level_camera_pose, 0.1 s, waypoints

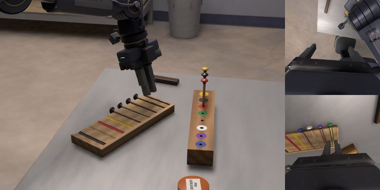R 9 550 1118, 25 95 -18, 68 -4 73, 13. L -136 297 1254, 0 100 0, -14 0 -99, 110. Camera 607, -1 45 89, 100 1 0
R502638529525595482568496573013 L466574563500600500486500401110

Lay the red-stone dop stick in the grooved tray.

R508634521517598512584479551013
